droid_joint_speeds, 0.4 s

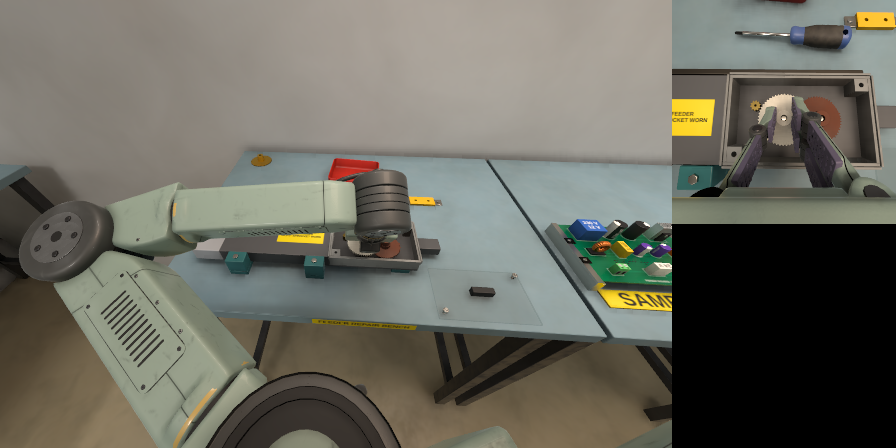R joints -41 99 67 146 99 92 -85, 564 -191 58, 52 -20 -83, -35 -94 0, 19. Torso joints 586. Base. Head -17 45. Camera 234 -24 458, 68 -21 -71, -29 -96 0

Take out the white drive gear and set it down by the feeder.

[-0.12, 0.02, -0.24, -0.08, -0.21, 0.05, 0.18, 1.00, 0.000, 0.000, 0.000, 0.000, 0.00, 0.00]
